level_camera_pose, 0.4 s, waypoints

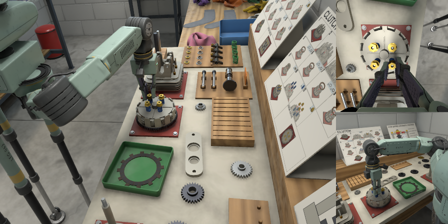R -121 577 867, 0 100 0, -99 0 13, 16. Base. Camera 691, -6 61 79, 100 9 0
R470644467500600500401500513016 B500500500

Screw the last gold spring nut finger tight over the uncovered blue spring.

R470644467500600500416500446031
